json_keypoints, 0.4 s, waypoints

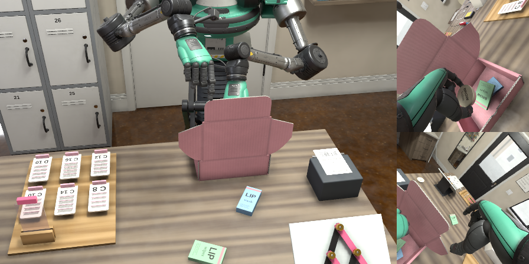R 618 -43 323, 18 2 -98, 86 49 17, 53, tips 15 1 125, 15 94 126, 6 43 74, -10 40 66, -21 39 60. L 518 50 136, 2 13 -99, -98 18 1, 31, tips 15 -14 124, 15 -75 125, 6 -45 62, -10 -43 56, -22 -42 51. Base. Camera 1628 -25 937, -80 -2 -60, -3 100 0
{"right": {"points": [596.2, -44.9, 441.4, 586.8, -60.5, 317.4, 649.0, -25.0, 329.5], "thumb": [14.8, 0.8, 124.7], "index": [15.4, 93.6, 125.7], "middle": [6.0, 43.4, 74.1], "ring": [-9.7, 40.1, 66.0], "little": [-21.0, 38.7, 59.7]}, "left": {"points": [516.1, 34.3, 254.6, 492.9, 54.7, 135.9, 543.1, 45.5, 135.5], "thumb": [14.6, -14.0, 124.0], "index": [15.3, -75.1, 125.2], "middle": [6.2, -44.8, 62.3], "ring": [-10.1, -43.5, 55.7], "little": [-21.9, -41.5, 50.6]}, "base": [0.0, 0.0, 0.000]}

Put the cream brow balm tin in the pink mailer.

{"right": {"points": [596.0, -44.7, 441.2, 586.6, -60.3, 317.1, 649.1, -24.6, 329.3], "thumb": [14.9, 0.6, 124.6], "index": [15.4, 93.7, 125.7], "middle": [6.0, 44.1, 73.4], "ring": [-9.8, 40.3, 65.6], "little": [-20.7, 38.6, 59.7]}, "left": {"points": [540.8, 3.5, 228.5, 524.0, 21.4, 109.7, 559.2, 17.7, 109.5], "thumb": [14.9, -26.9, 123.2], "index": [16.5, -62.6, 123.2], "middle": [6.2, -44.8, 62.4], "ring": [-10.3, -43.7, 55.5], "little": [-21.1, -40.7, 51.2]}, "base": [0.0, 0.1, 0.000]}
